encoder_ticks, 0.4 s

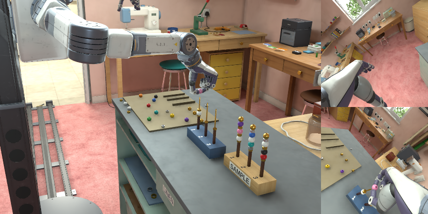R joints 54 83 -63 105 80 -45 6, 522 -419 175, 0 0 -100, 96 29 0, 5, tips 18 32 106, 19 60 108, 7 45 64, -10 42 57, -21 41 52. L joints 79 74 -51 117 69 -96 52, 500 375 385, 0 0 -100, -96 -29 0, 96, tips 15 12 123, 21 -106 124, 4 -106 125, -13 -107 122, -28 -104 102. Torso joints 761. Base. Camera -22 -1452 591, 33 87 -37, 93 -36 0
2664,2991,1328,3241,2956,1531,2118,5,18,32,106,19,60,108,7,45,64,-10,42,57,-21,41,52,2952,2885,1464,3380,2832,955,2644,96,15,12,123,21,-106,124,4,-106,125,-13,-107,122,-28,-104,102,761,0,0,2048

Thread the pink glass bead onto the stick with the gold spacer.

2654,2988,1323,3236,2949,1545,2119,1,17,34,105,19,56,106,7,45,64,-10,41,58,-21,40,53,2952,2885,1464,3380,2832,956,2644,96,15,12,123,21,-106,124,4,-106,125,-13,-107,122,-28,-104,102,761,0,0,2048
